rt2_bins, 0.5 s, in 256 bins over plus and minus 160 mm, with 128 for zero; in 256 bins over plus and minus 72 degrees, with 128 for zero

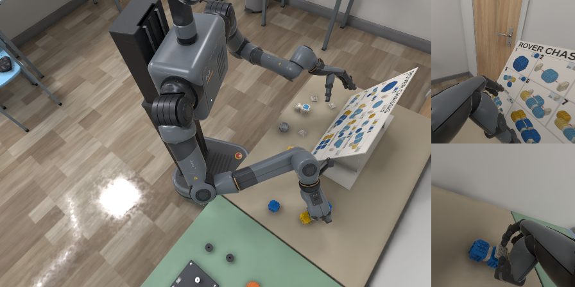R 567 -279 46, 6 2 -100, 57 -82 2, 10, tips 17 27 108, 25 63 109, 6 45 66, -13 43 58. L 569 201 136, 48 -47 -74, -71 -71 -1, 96, tips 17 13 122, 29 -106 123, 6 -107 125, -18 -107 121. Base. Camera 404 -598 1003, -25 44 -86, 94 32 -11

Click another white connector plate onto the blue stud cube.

0 128 128 126 127 128 128 238 128 128 128 128 128 128 128 128 128 128 128 128 128 128 128 128 128 128 0 128 128 128 128 128 128 128 128 128 128 128 128 128 128 128
